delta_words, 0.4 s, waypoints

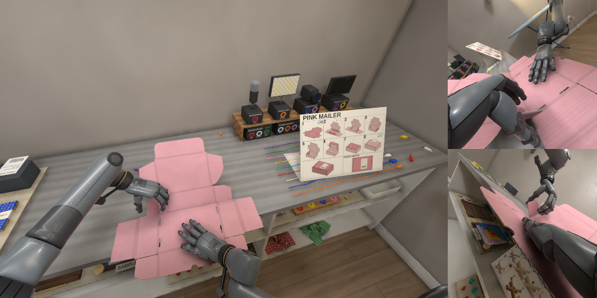R -84 723 285, -30 92 24, -72 -39 58, 28, tips 58 104 74, 33 143 97, 6 153 101, -22 144 97. L -255 615 394, 10 99 -7, -99 9 -13, 67, tips 17 9 123, 26 -75 125, 6 -75 125, -15 -74 121. Base. Camera 1475, 0 65 76, 100 0 0

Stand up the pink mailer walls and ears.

R right 4 down 16 near 4 tipnear 3 tipright 3 close 15t500500500i499493508m500485514r500496505 L left 1 down 1 away 1 tipaway 0 close 7t500500500i499509500m500508500r500508500 B500500500
